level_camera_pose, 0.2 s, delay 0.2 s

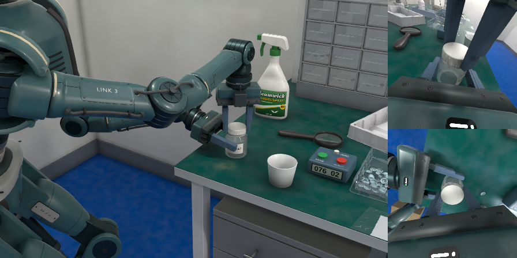R 107 522 1044, 0 100 0, 100 0 7, 49. L 111 566 1041, 84 25 -49, -51 0 -86, 59. Camera 607, -1 45 89, 100 2 0
R527631511500600500600500507049 L528642510584525451449500414059

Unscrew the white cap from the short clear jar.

R527631511500600500561500579040 L528642510582525449447500415049
